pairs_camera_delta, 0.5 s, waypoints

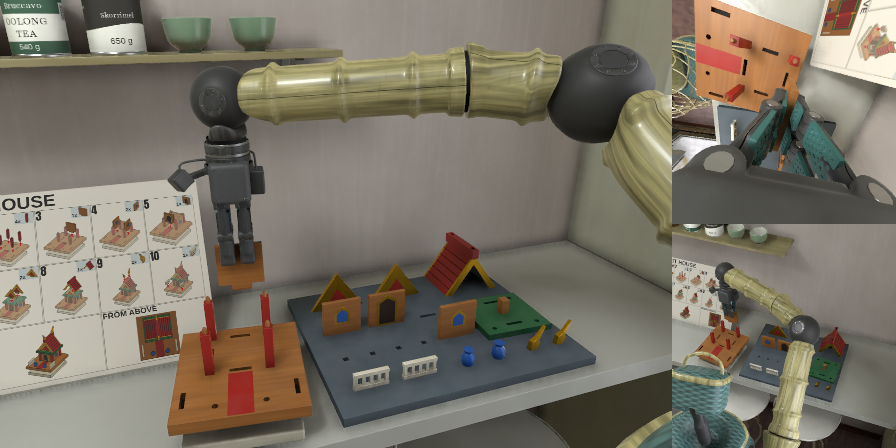R -152 43 771, 2 93 35, -19 -35 92, 7. Camera 535, -2 -93 -36

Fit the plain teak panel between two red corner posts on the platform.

position x=-10 y=+20 z=+5 rotation rx=+0.2 ry=-0.1 rz=+0.4 grip=-7
